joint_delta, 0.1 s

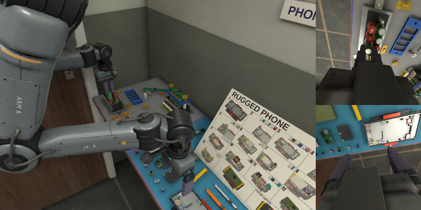R joints -29 -9 17 124 7 -94 -27, 240 -330 926, 0 0 -100, 0 -100 0, 94. L joints -31 -2 3 121 12 -90 74, 252 276 903, 0 0 -100, 100 0 0, 17. Torso joints 606. Base. Camera 0 -640 1497, 40 69 -60, 86 -51 -2

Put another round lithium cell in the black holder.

L501497501492500507498496 B500500500
